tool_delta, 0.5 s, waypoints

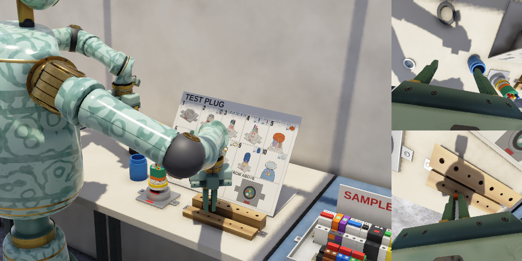R 51 696 1185, 0 100 0, 99 0 14, 9. L -228 597 1529, 1 100 1, 79 0 -61, 85. Base. Camera 748, 1 37 93, 100 -2 0

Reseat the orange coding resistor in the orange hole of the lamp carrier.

R542460440500500500497 B500500500
